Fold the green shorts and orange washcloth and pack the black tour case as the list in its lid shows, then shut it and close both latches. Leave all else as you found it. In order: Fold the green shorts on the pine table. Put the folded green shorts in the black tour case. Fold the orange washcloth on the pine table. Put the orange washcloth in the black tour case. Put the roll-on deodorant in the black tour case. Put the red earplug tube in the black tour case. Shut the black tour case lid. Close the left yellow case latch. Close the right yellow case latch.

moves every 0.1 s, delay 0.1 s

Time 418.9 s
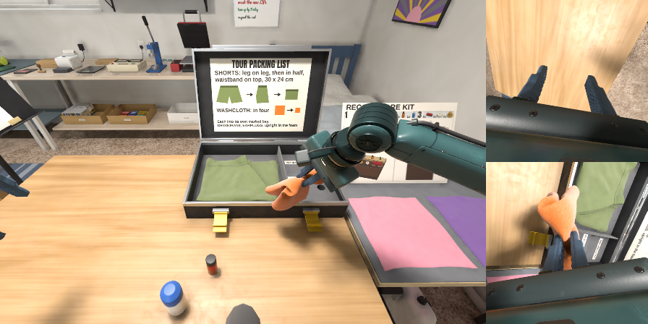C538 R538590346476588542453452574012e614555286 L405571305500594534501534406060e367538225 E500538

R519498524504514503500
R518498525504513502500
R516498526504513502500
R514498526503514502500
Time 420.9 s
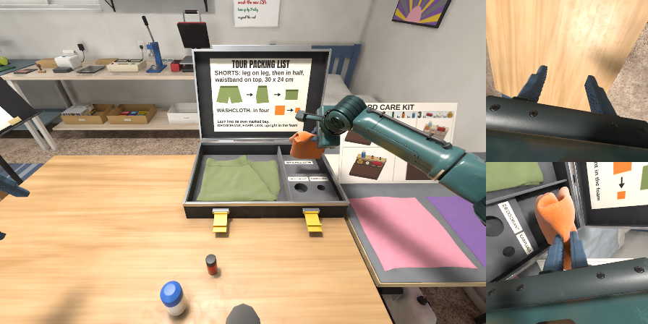C538 R559593399500571570499430571011e599559298 L405572305500594534501534406060e367538225 E500538

hold
hold
hold
R500500500501500501500
L500501500
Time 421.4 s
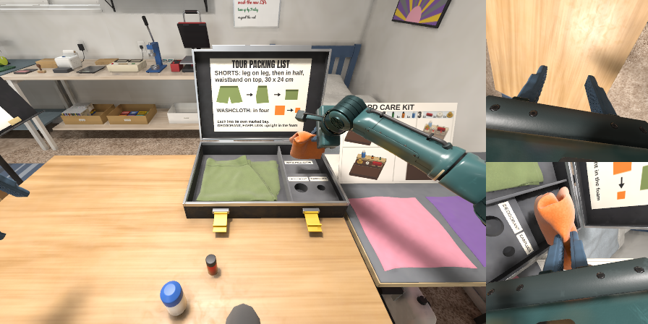C538 R559592399500571570499430571011e599559298 L405572305500594534501534406060e367538225 E500538

Re501501500 L500504500e500504499
R500499500e500503501 L500507500e500508500
Re500506501 L500510500e500511500
Re500507502 L500512500e500513500
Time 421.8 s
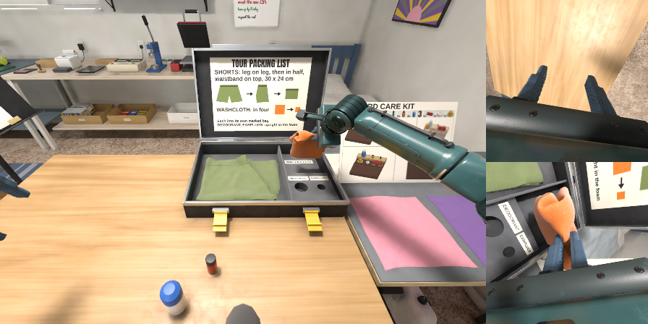C538 R559591399499571571499429571011e600559298 L405572305500594534501534406060e367539225 E500538

R500499500e500509502 L500515500e500515500
Re500509502 L500516500e500516499
Re500510502 L500518500e500517499
R500499500e499511502 L500519500e500519499
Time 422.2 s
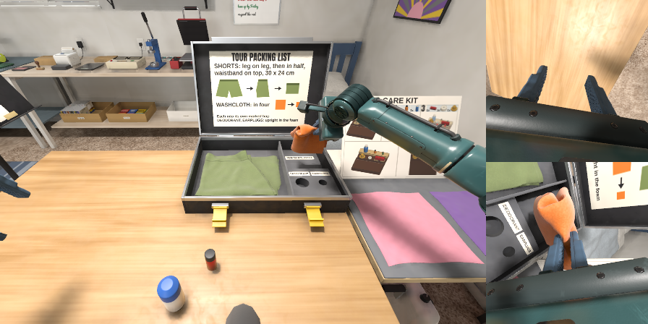C538 R559585399499571571499429571011e600556298 L405572305500594534501534406060e367538224 E500538

Re499510502 L500520500e500517499
Re499508502 L500519500e500515498
Re499508502 L500518499e501516498
Re499510502 L500518500e500518499
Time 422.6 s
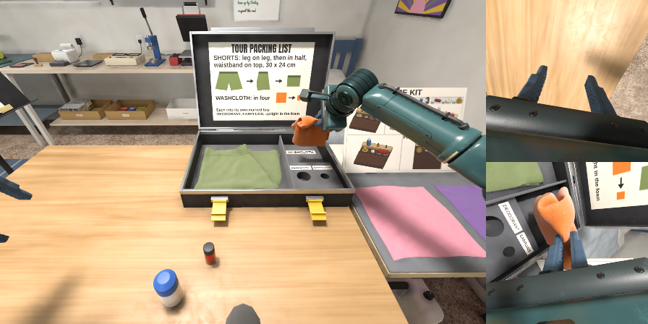C538 R559578399499571571499429571011e600553299 L405574305500594534501534406060e367538224 E500538

Re498511502 L500519500e501520500
R500499500e498511502 L500519501e500520500
Re498511502 L500519500e500519500
Re498510502 L500518500e500518500
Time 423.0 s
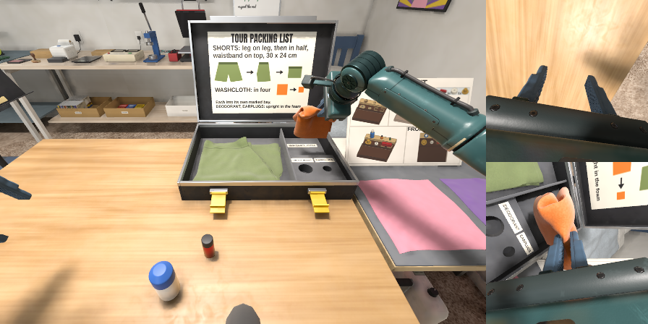C538 R559570399500571571499429571011e599549300 L405573305500594534501534406060e367538224 E500538

R500501500e498509502 L500517500e500517500
Re498509502 L500515500e500517500
Re497510502 L500512500e500519502
Re498508502 L500509500e500516502
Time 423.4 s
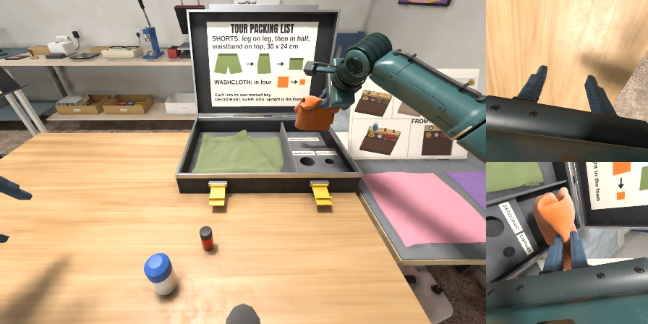C538 R559562399500571571499429571011e598545301 L405573305500594534501534406060e367538224 E500538

L500506500e500508501
L500504500e500504501
hold
R500501500500500500500
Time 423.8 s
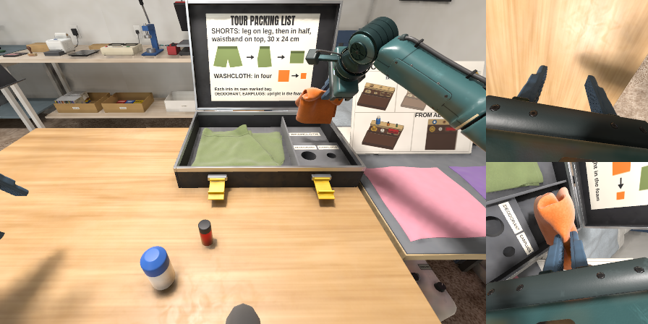C538 R559557399500571571499429571011e598543301 L405571305500594534501534406060e367538225 E500538

hold
hold
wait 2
R500501504502500500500
R500501509
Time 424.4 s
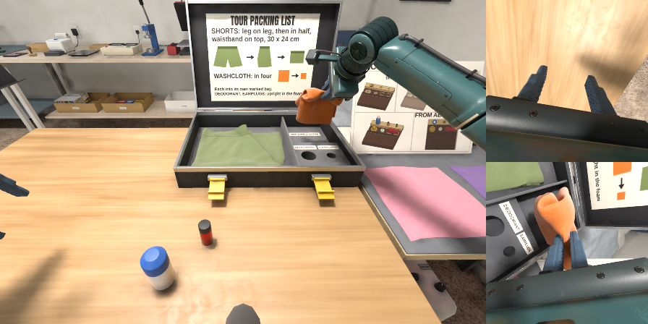C538 R559557399499571571499429571011e597543301 L405571305500594534501534406060e367538225 E500538

R501502514503501501500
R501502518504501501500
R501504520505500500500
R501505520505500500500
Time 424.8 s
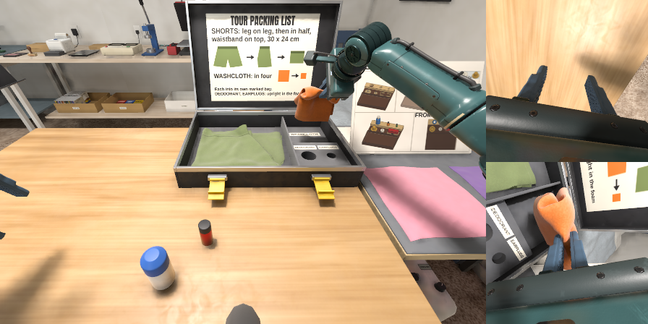C538 R559559407499568574499426568011e593543303 L405571305500594534501534406060e367538225 E500538

R502506519505501500500
R501506518505501500500
R501507516505500500500
R501508516505500501500
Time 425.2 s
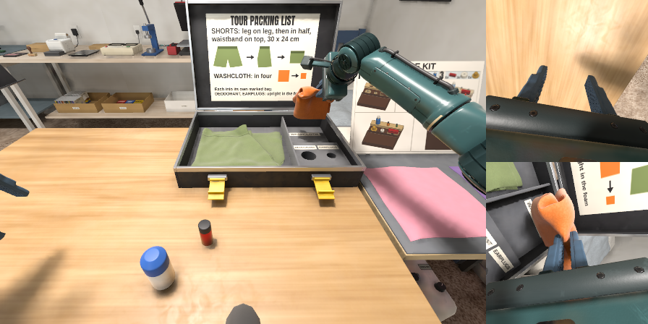C538 R560561414500564577499423564011e590544305 L405571305500594534501534406060e367538225 E500538

R501508515505500501500
R500508514505501500500
R500508514504501500500
R500510514504500500500
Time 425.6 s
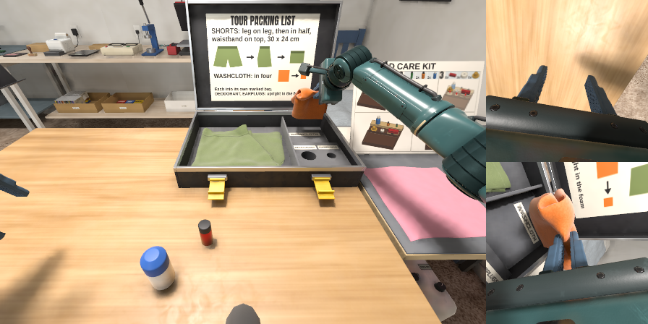C538 R560565420499559581500419559011e586547306 L405571305500594534501534406060e367538225 E500538

R501512513504500500500
R500514512504500500500
R500515513
R500515512503500500500
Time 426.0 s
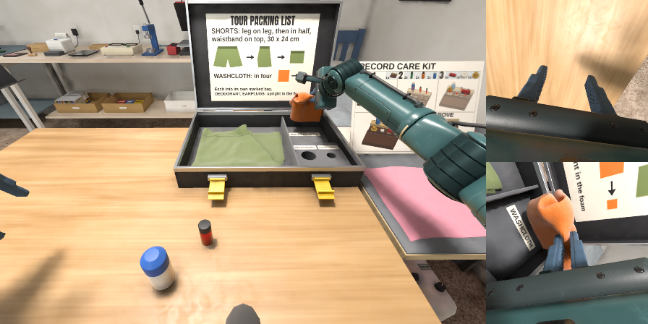C538 R560571425499556583499417556011e581549308 L405571305500594534501534406060e367538225 E500538

R500515510504501500500
R501516508504501500500
R500516505
R500515501500500500500
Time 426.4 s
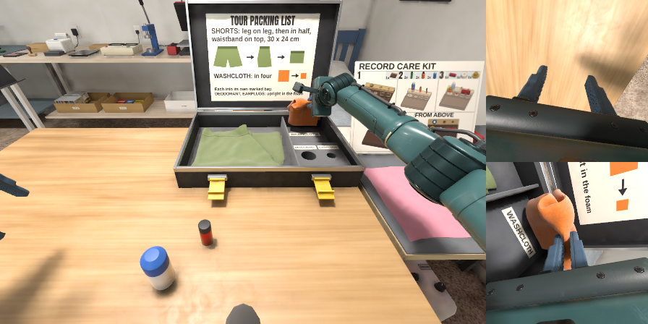C538 R560578429499553585500415553011e576551309 L405571305500594534501534406060e367538225 E500538

R499515495497500500500
R500516489494500500500
R501517487492500500500
R501517487491500500500
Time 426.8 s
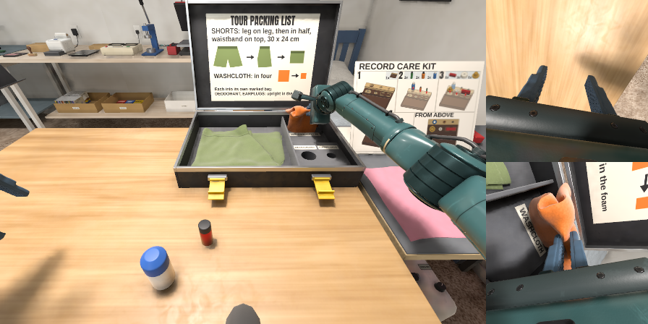C538 R560584426500558582500418558011e576554309 L405571305500594534501534406060e367538225 E500538

R499518487489499500500
R499517488488499500500
R499513491490500500500
R500509494493500500500
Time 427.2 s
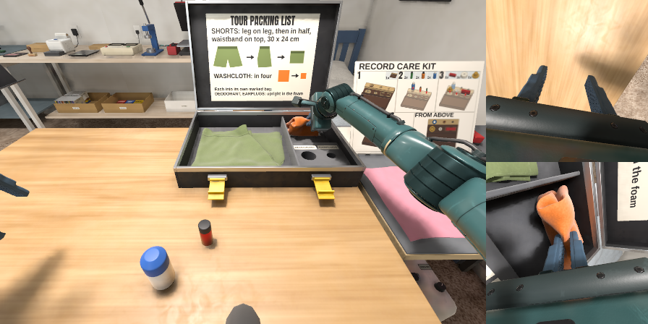C538 R560592421499569572499428569011e577555309 L405571305500594534501534406060e367538225 E500538

R500505496496500500500
hold
hold
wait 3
R501500498498500500500
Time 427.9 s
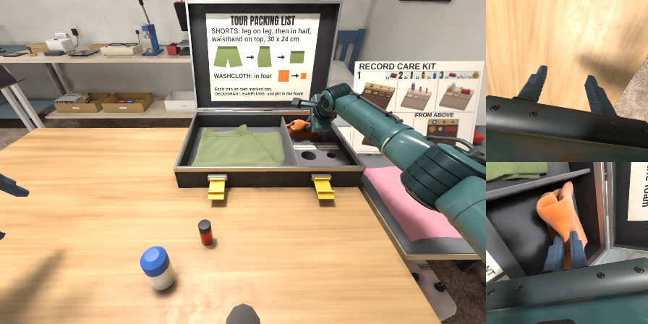C538 R560593420499573569499431573011e575554309 L405571305500594534501534406060e367538225 E500538

R501501496497500500500
R501501493496500500500
R502502491495500500500
R503502490495500500500
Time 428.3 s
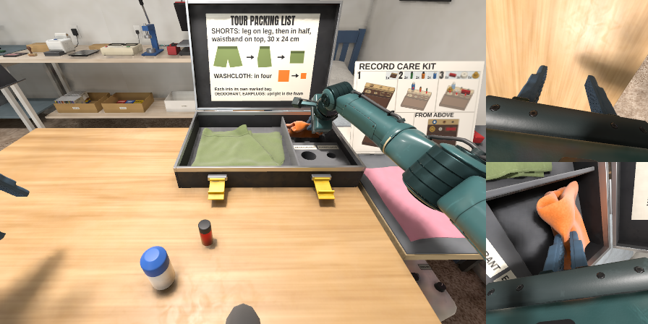C538 R560594418499575566499434575011e576554309 L405571305500594534501534406060e367538225 E500538

R502502490495500500500
R501504490494500500500
R501505491493500500500
R501506492493500500500
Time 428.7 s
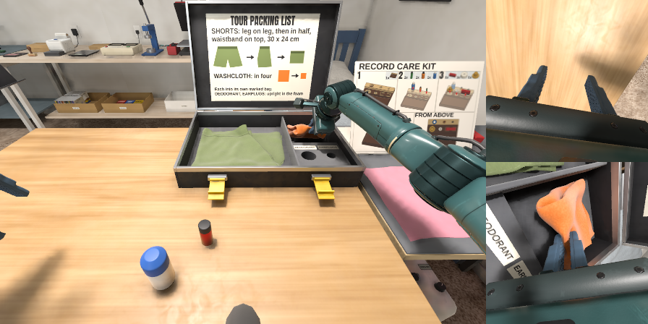C538 R561595414499580560499440580010e578554308 L405571305500594534501534406060e367538225 E500538

R500507492494500500500
R500506494495500500500
R501505496496500500500
hold
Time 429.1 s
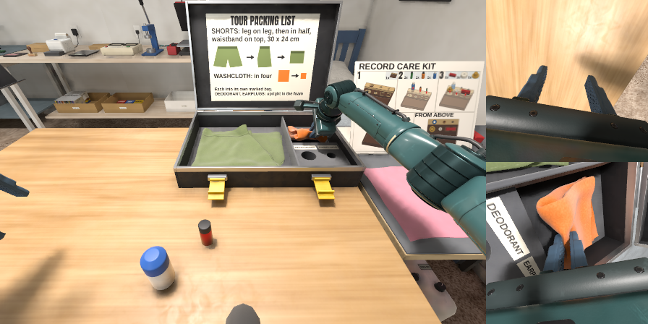C538 R562597411499585553499447585010e577554309 L405571305500594534501534406060e367538225 E500538

R500501499
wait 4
R500501500
R500502501498500500500
R499503502
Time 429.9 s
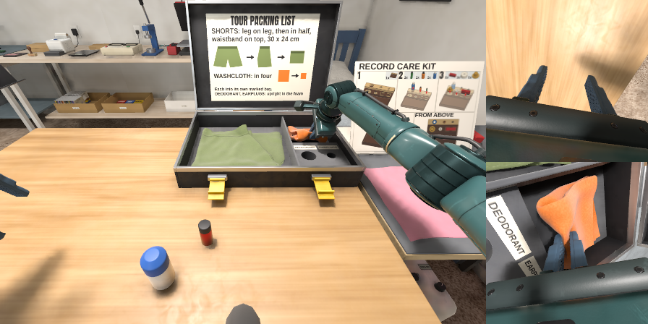C538 R562598411499585553499447585010e577554309 L405571305500594534501534406060e367538225 E500538

R499504502497500499500
R499505503497500499500
R499504503497500500500
R499504502497500500500
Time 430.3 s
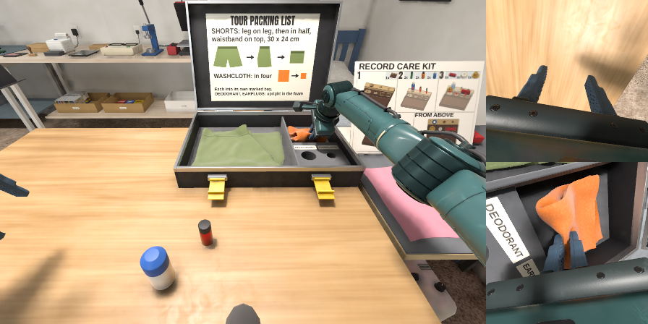C538 R561600412500587549499451587010e570551310 L405571305500594534501534406060e367538225 E500538

R499504501
R499504499
R501503498498501499500e495498499
Re494497500
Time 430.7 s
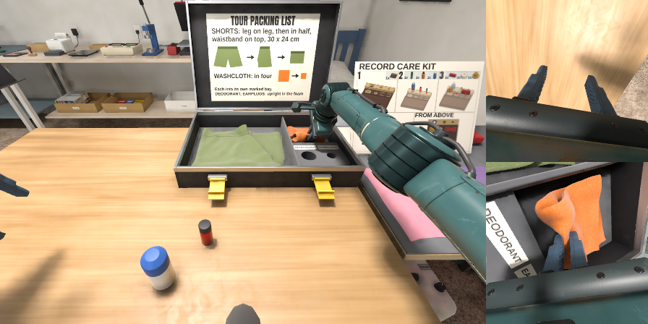C538 R561602413500588547499453588010e561548312 L405571305500594534501534406060e367538225 E500538

R499500499499500500500
hold
hold
hold
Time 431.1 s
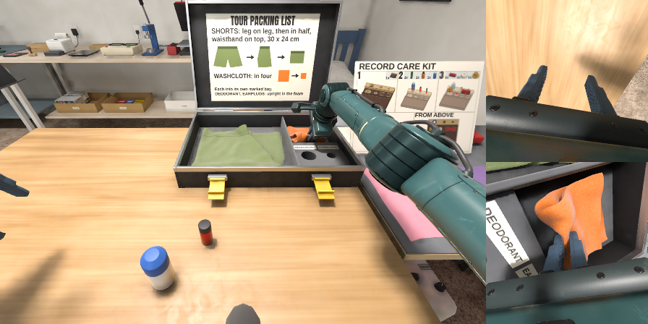C538 R561602412500588547499453588010e560547312 L405571305500594534501534406060e367538225 E500538

R500500499499500500510
hold
hold
R500500500500500500492
hold
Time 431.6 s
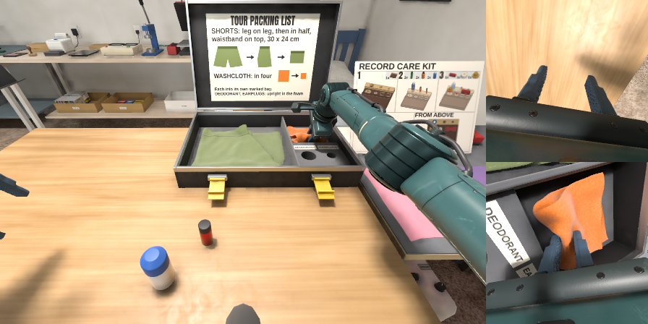C538 R561602412500589546499454589021e560547312 L405571305500594534501534406060e367538225 E500538

hold
hold
hold
R501500501501500500506e509505499
R501499502502500501512e516507500
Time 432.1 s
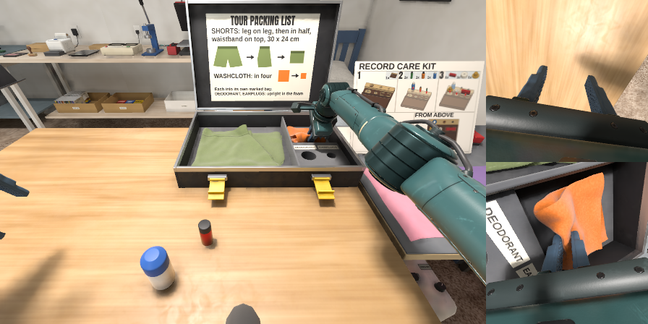C538 R561602412500589546499454589014e560547312 L405571305500594534501534406060e367538225 E500538

R500499502502500501500
R499498502502500500506
R499497502502500500500
R501497502501500500506
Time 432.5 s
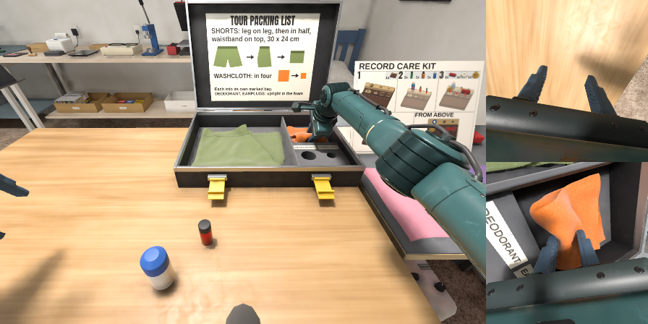C538 R561601413500587549499451587032e565550311 L405571305500594534501534406060e367538225 E500538

R501496501
R499494501
R500491499
R499488497
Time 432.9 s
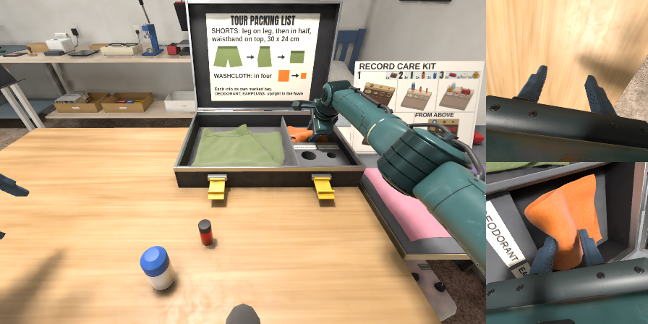C538 R561599413500587549499451587038e565549311 L405571305500594534501534406060e367538225 E500538

R501486496
R500485496500499500504
R500485496
R500485495500500501506
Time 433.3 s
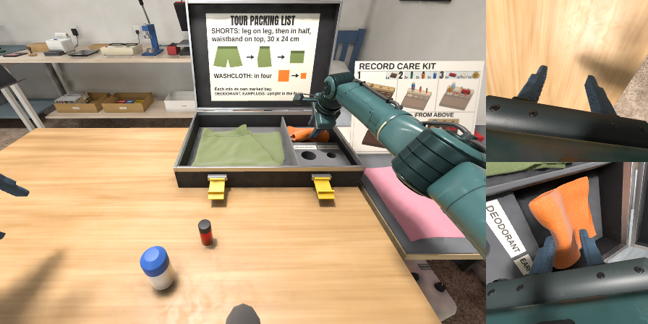C538 R561594412500587550499450587039e571548310 L405571305500594534501534406060e367538225 E500538

R500482490
R499479484499500500500
R498478481498500500500
R498478481498500500505
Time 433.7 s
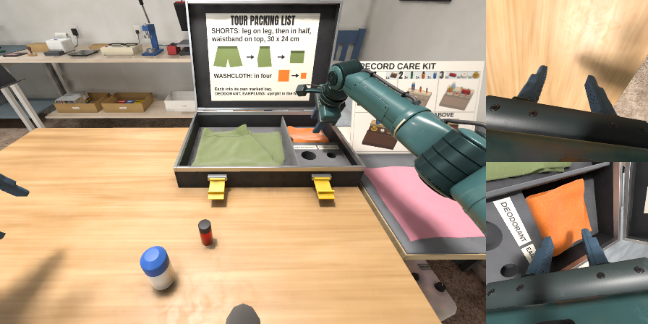C538 R561586408500587549499451587045e579548309 L405571305500594534501534406060e367538225 E500538

R498478481498500500500
R499480483498499500500e515492494
R499487489
R500496496499500500500
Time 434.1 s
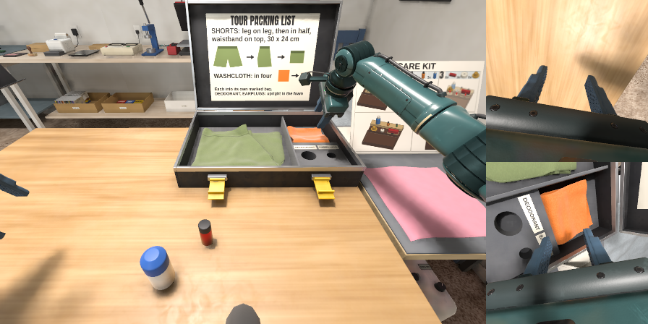C538 R560576400499588548499452588050e587545306 L405571305500594534501534406060e367538225 E500538

hold
hold
R496497494499501501500
R490493486498502502503
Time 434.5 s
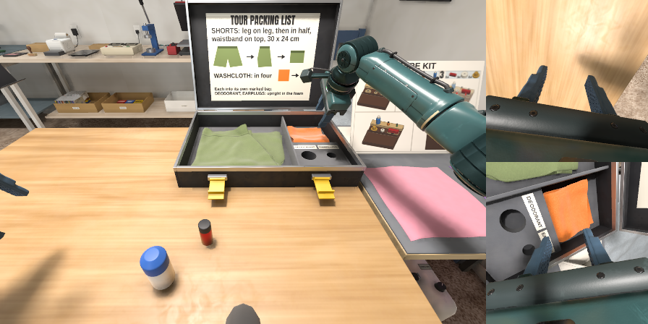C538 R560575399500588547499453588050e588545306 L405571305500594534501534406060e367538225 E500538

R484489476498504503500
R479486469497505503500
R478485466496505503500
R476485466496505503505
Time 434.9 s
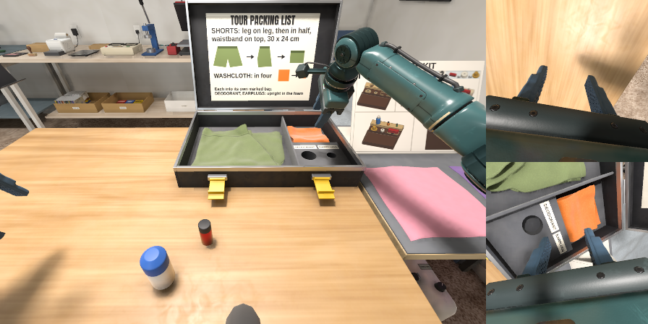C538 R553570388499590544507456590053e592544304 L405571305500594534501534406060e367538225 E500538

R475488466496505504500
R475490466496506504500
R475493467496506504500
R473495468496505504503e498498501
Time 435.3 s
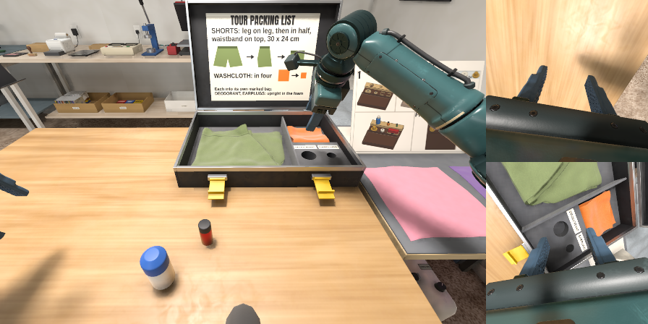C538 R544565375497591540515460591058e593544304 L405571305500594534501534406060e367538225 E500538

R472499468495505504500
R472500467495506504500
R471501468496506503500e494496503
R470501468496505503503e494491504
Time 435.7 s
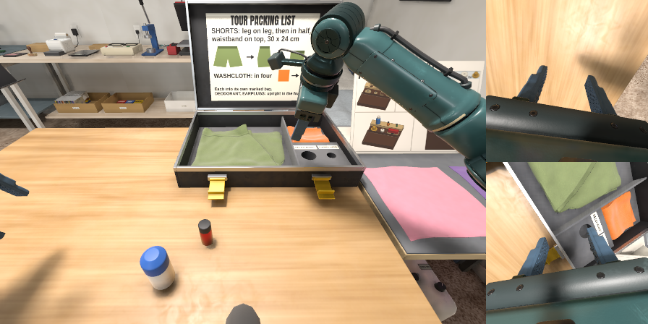C538 R532564361495593536525467591061e591544305 L405571305500594534501534406060e367538225 E500538

R470501469496505504500e493487503
R469502469496506504500e492487503
R468502468496506504500e488483504
R468502469495506504500e485488505
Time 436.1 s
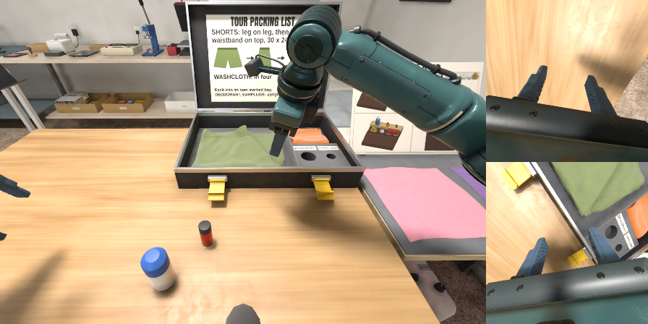C538 R519565348493595532534473590064e588540306 L405572305500594534501534406060e367538225 E500538

R467501469496506504500
R468502470496506504503
R468502470496505504500e479497506
R468503470496505504500e480488504
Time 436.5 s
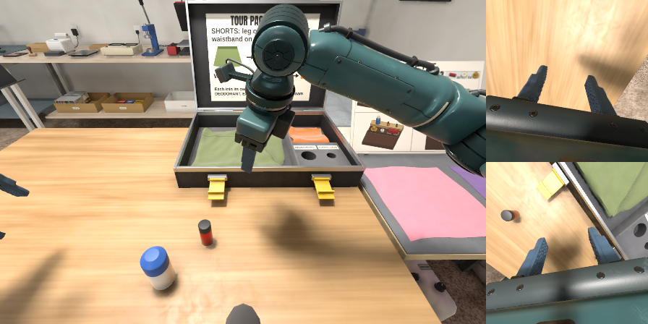C538 R505565335490596527544480588066e580536308 L405571305500594534501534406060e367538225 E500538

R468503471496506504500e478490504
R468503471496506504500e476495504
R468504471496505504500e474499504
R469504472496505504503e473500503
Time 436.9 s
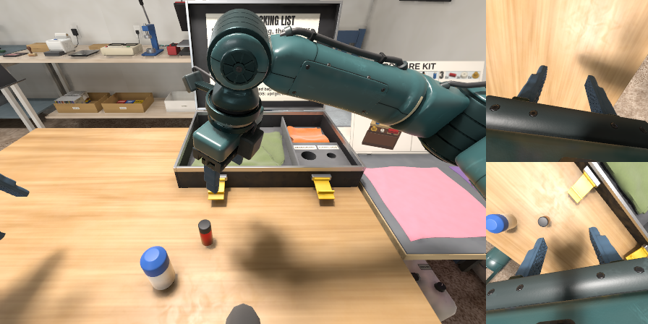C538 R491566322486596522552488584067e570533310 L405571305500594534501534406060e367538225 E500538

R470504472497505504500e473503503
R471506473497505503500e473504502
R471511473497504503500e472502500
R472517474498503502500e473507500
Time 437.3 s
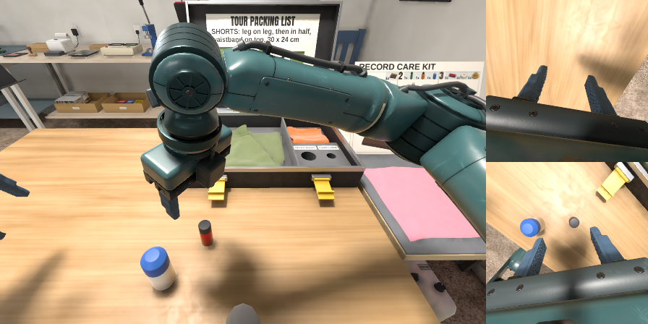C538 R478568310483597519559495581070e559534311 L405572305500594534501534406060e367538225 E500538

R473520475499503502500e473508499
R474523476498503502500e473512498
R479521481e480510498
R486514487499501501500e486506498
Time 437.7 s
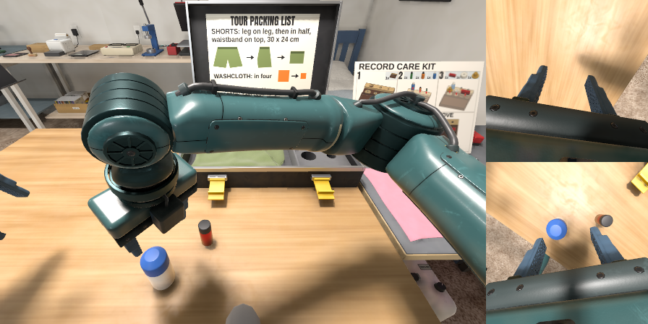C538 R466576299481597517563499578070e547537311 L405572305500594534501534406060e367538225 E500538

R493507493
hold
hold
hold
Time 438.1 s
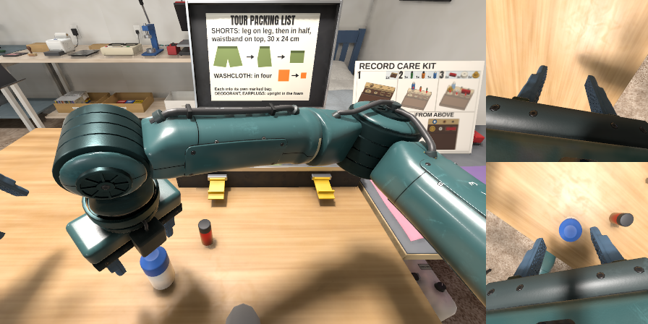C538 R462580295480597516564500577070e543538310 L405571305500594534501534406060e367538225 E500538

hold
R500503501
R499506503500500501497
R499511505
R499514505500500500496
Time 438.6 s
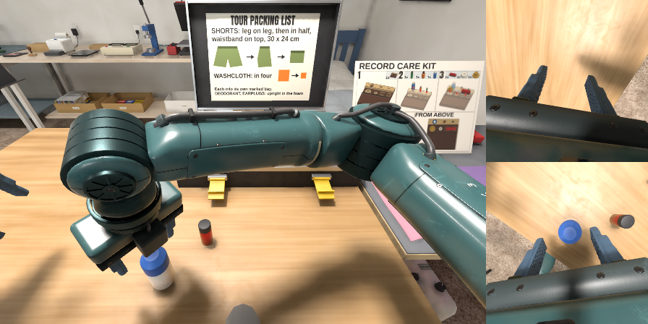C538 R462582296479596516564500577067e543539310 L405571305500594534501534406060e367538225 E500538

R499516504
R499517503
R500517502
R500517501500500500496
